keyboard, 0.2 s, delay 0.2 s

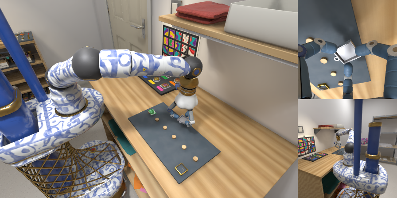R 142 507 487, 1 100 0, 97 -1 -26, 38, tips 0 -28 133, 20 12 131, -24 16 133. Base. Camera 556, -1 63 78, 100 2 0

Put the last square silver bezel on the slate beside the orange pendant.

> a11 w36 q14 x15 thumb 0 1 -1 index -1 0 -1 middle 1 -1 -1
